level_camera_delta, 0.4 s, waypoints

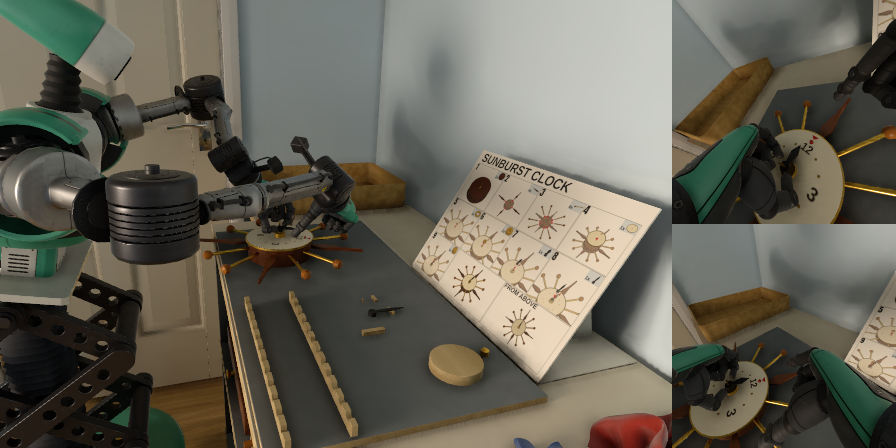R -31 344 925, -46 79 41, 66 0 75, 72, tips 15 -12 123, 15 106 124, 7 43 74, -9 40 66, -21 40 60. L -117 389 1004, 14 99 -7, -51 1 -86, 13, tips 17 -27 106, 18 -66 107, 7 -43 74, -10 -41 64, -22 -39 59. Base. Camera 457, 1 34 94, 100 -3 0

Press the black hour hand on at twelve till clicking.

R500500500500500500499t500500500i500499500m500500500r500500500l500500500 L499498501508506515501t500500500i500500500m500500500r500501502l500500500
